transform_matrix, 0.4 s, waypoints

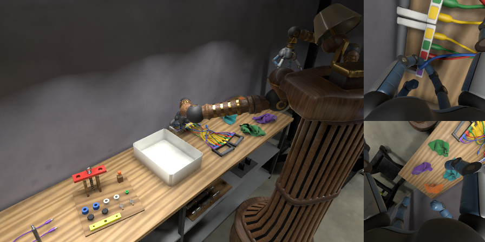R 570 -152 526, 0 0 -100, 88 47 0, 163, tips 0 -148 155, 79 1 179, 0 35 132, -80 0 179. L 675 585 39, 26 -2 -97, -8 -100 0, 163, tips 0 149 155, 15 0 177, 0 -34 132, -15 0 178. Base. Camera -899 1087 1170, 80 -25 -54, -27 -96 5
right matrix: -0.469 0.883 0.003 0.570 0.883 0.469 -0.001 -0.152 -0.002 0.003 -1.000 0.526; gripper: 0.163; thumb: 0.000 -0.148 0.155; index: 0.079 0.001 0.179; middle: 0.000 0.035 0.132; ring: -0.080 0.000 0.179
left matrix: 0.962 -0.083 0.261 0.675 -0.079 -0.997 -0.023 0.585 0.262 0.001 -0.965 0.039; gripper: 0.163; thumb: 0.000 0.149 0.155; index: 0.015 0.000 0.177; middle: 0.000 -0.034 0.132; ring: -0.015 0.000 0.178
base: 0.000 0.000 0.000

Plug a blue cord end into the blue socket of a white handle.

right matrix: -0.469 0.883 0.005 0.570 0.883 0.469 0.002 -0.152 -0.001 0.005 -1.000 0.526; index: 0.080 0.001 0.179
left matrix: 0.963 -0.082 0.257 0.675 -0.078 -0.997 -0.023 0.586 0.259 0.002 -0.966 0.043; thumb: 0.000 0.148 0.155; index: 0.006 0.000 0.174; middle: 0.000 -0.034 0.133; ring: -0.008 0.000 0.174
